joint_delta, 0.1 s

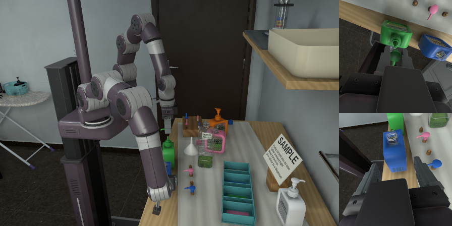R joints 41 63 21 81 -144 -73 11, 339 -266 110, -13 86 -49, 99 15 0, 80. L joints -39 20 23 113 0 24 51, 317 -19 200, 0 0 -100, 22 -98 0, 24. Torso joints 844. Base. Camera 518 -1069 742, -16 90 -40, 99 17 -3

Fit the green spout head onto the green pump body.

R500498501502500501499500 L498514505500493480511490 B500500500
